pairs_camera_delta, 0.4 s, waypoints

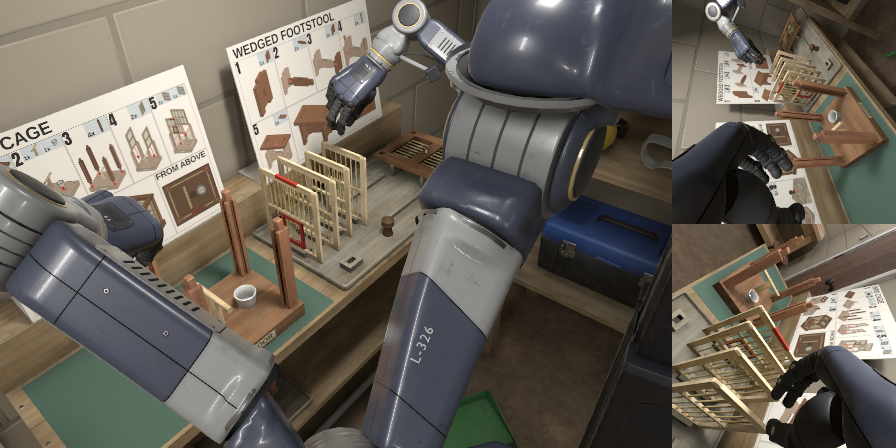R 18 -206 1098, -29 57 77, -67 45 -58, 18, tips 15 30 124, 24 63 125, 6 63 125, -10 40 66, -22 39 59. L -243 56 593, -43 51 75, -51 55 -66, 34, tips 15 -22 124, 21 -71 126, 4 -71 126, -13 -72 122, -28 -74 109. Base. Camera 751, -5 -79 -61

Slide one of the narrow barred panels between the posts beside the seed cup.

R: position x=-6 y=+1 z=+3 rotation rx=-0.1 ry=+0.1 rz=-0.3 grip=-1 thumb thumb_x=+0 thumb_y=+0 thumb_z=+0 index index_x=+0 index_y=+0 index_z=+0 middle middle_x=+0 middle_y=+0 middle_z=+0 ring ring_x=+0 ring_y=+1 ring_z=+0 little little_x=+0 little_y=+0 little_z=+0 | L: position x=-6 y=+2 z=+4 rotation rx=-0.1 ry=+0.2 rz=-0.3 grip=+1 thumb thumb_x=+0 thumb_y=+0 thumb_z=+0 index index_x=+0 index_y=+0 index_z=+0 middle middle_x=+0 middle_y=+0 middle_z=+0 ring ring_x=+0 ring_y=+0 ring_z=+0 little little_x=+0 little_y=+0 little_z=+0 | base forward=+0 left=+0 turn_left=+0.0
